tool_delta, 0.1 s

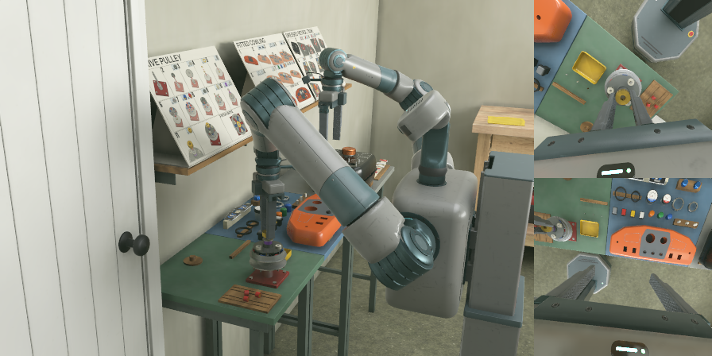R 206 478 1846, 0 100 0, 40 0 92, 128. L 6 681 1578, 0 100 0, 37 0 -93, 32. Camera 1632, 0 31 95, 100 0 0

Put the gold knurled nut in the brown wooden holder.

R500500500500500500500 L501501497500500445468
